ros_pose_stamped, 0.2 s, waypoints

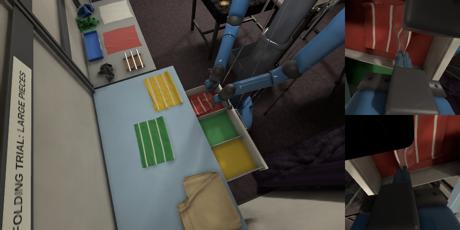R 279 -165 765, 14 -7 -99, 88 -46 16, 4. L 329 -71 768, 5 -26 -97, -88 45 -16, 4. Base. Camera 923 110 1826, -28 -30 -91, -67 74 -4
right_pose: {position: {x: 0.2787, y: -0.1653, z: 0.7654}, orientation: {x: 0.852, y: 0.517, z: 0.042, w: 0.068}}
right_gripper: {position: 0.0044}
left_pose: {position: {x: 0.3294, y: -0.0710, z: 0.7685}, orientation: {x: 0.508, y: -0.851, z: 0.124, w: 0.046}}
left_gripper: {position: 0.0039}
base: {forward: 0.0000, left: 0.0000, turn_left: 0.000}

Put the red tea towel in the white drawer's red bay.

right_pose: {position: {x: 0.2616, y: -0.1538, z: 0.7404}, orientation: {x: 0.854, y: 0.517, z: 0.031, w: 0.045}}
right_gripper: {position: 0.0000}
left_pose: {position: {x: 0.3123, y: -0.0595, z: 0.7385}, orientation: {x: 0.509, y: -0.853, z: 0.100, w: 0.060}}
left_gripper: {position: 0.0000}
base: {forward: 0.0002, left: 0.0001, turn_left: 0.001}
